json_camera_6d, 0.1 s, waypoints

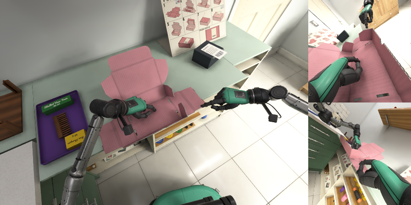R 266 25 639, -46 43 78, -88 -36 -32, 0, tips 33 78 94, 29 110 122, 6 40 64, -10 38 59, -22 37 54. L -54 63 632, 8 51 86, -75 59 -28, 0, tips 33 -78 94, 29 -110 121, 6 -40 64, -10 -37 59, -22 -38 54. Base. Camera 1464, -3 -56 -83
{"right": {"position": [0.266, 0.025, 0.639], "rotation": [-0.145, 0.825, -0.546, -0.877, -0.363, -0.316], "gripper": 0.000, "thumb": [0.033, 0.078, 0.094], "index": [0.029, 0.110, 0.122], "middle": [0.006, 0.040, 0.064], "ring": [-0.010, 0.038, 0.059], "little": [-0.022, 0.037, 0.054]}, "left": {"position": [-0.054, 0.063, 0.632], "rotation": [0.651, 0.625, -0.431, -0.755, 0.594, -0.278], "gripper": 0.000, "thumb": [0.033, -0.078, 0.094], "index": [0.029, -0.110, 0.121], "middle": [0.006, -0.040, 0.064], "ring": [-0.010, -0.037, 0.059], "little": [-0.022, -0.038, 0.054]}, "base": [0.000, 0.000, 0.000]}

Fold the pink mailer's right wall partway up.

{"right": {"position": [0.292, 0.049, 0.665], "rotation": [-0.275, 0.805, -0.525, -0.757, -0.518, -0.398], "gripper": 0.000, "thumb": [0.033, 0.079, 0.095], "index": [0.028, 0.111, 0.121], "middle": [0.006, 0.040, 0.064], "ring": [-0.009, 0.037, 0.060], "little": [-0.022, 0.038, 0.055]}, "left": {"position": [-0.057, 0.077, 0.643], "rotation": [0.641, 0.631, -0.436, -0.767, 0.552, -0.328], "gripper": 0.000, "thumb": [0.033, -0.078, 0.094], "index": [0.028, -0.081, 0.127], "middle": [0.006, -0.041, 0.064], "ring": [-0.010, -0.037, 0.059], "little": [-0.022, -0.038, 0.054]}, "base": [0.000, 0.000, 0.000]}
